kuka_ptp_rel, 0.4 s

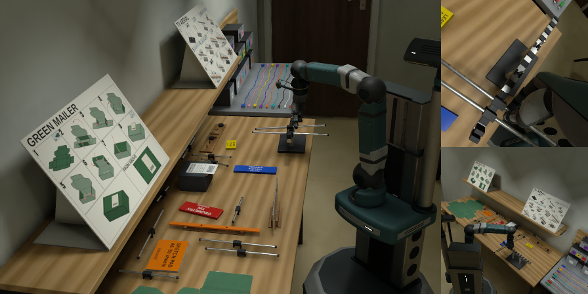R joints 85 -4 100 87 54, 126 -346 149, 45 43 -78, -60 -50 -62, 0, tips 15 37 125, 16 55 125, 7 45 63. Torso joints 319. Base. Camera 1348 1115 1025, -45 -77 -45, -85 53 -7

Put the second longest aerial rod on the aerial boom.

PTP_REL {A1 0.09, A2 0.10, A3 0.99, A4 -1.09, A5 -0.09}
